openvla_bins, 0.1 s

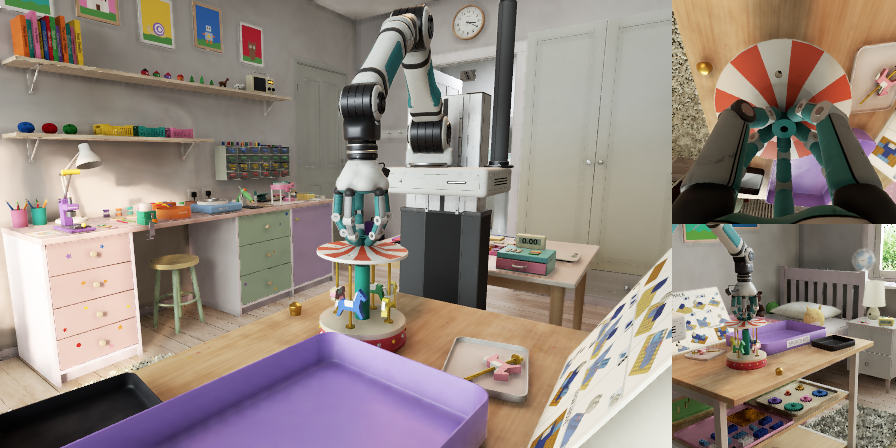R 51 26 812, 1 99 16, 7 16 -99, 21, tips 0 -20 146, 20 -7 146, 11 14 147, -11 14 147, -17 -5 146. Base. Camera 362, -1 -99 -16

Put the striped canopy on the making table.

128 121 127 128 128 128 10 128 128 128 128 128 128 128 128 128 128 128 128 128 128 128 128 128 128
